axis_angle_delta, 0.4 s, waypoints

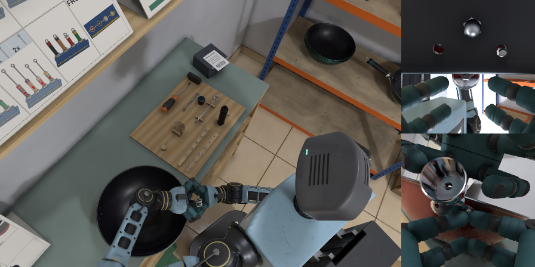R 303 167 61, 37 87 31, 83 -47 32, 0, tips 19 -7 109, 19 8 109, -19 6 110, -19 -7 113. L 247 117 116, -44 -81 -39, 88 -48 0, 39, tips 19 28 112, 19 -28 112, -19 -27 112, -19 28 112. Base. Camera 105 348 1090, 32 -34 -88, -60 -80 9

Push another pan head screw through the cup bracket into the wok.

right position: 0.0 0.0 0.0; thumb: 0.0 0.2 -0.3; index: 0.0 -0.6 -0.4; middle: 0.0 -0.2 -0.1; ring: 0.0 0.2 -0.1
left position: 1.0 1.9 0.9; gripper: 3.9; thumb: 0.0 0.0 0.0; index: 0.0 0.0 0.0; middle: 0.0 0.0 0.0; ring: 0.0 0.0 0.0
base: 0.0 0.0 0.0
